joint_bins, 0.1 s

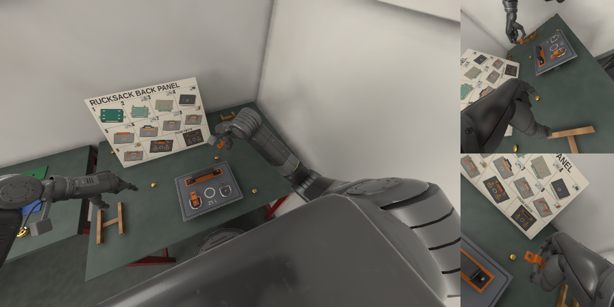R joints 21 24 -24 121 19 -93 25, 438 -161 958, 0 0 -100, 99 16 0, 7, tips 17 31 106, 18 61 108, 7 45 62, -10 43 56, -22 42 51. L joints 16 52 -16 114 82 -81 -43, 362 242 958, 0 0 -100, -27 96 0, 55, tips 15 1 125, 15 -94 126, 6 -44 74, -10 -40 66, -21 -39 59. Torso joints 384. Base. Head -23 55. Camera 57 -27 1465, 53 -22 -82, -39 -92 0

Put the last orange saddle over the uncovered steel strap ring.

127 133 129 132 143 131 115 0 128 128 128 128 128 128 128 128 128 128 128 128 128 128 128 128 128 128 128 128 128 128 146 128 128 128 128 128 128 128 128 128 128 128 128 128 128 128 128 128 128 128 128 128
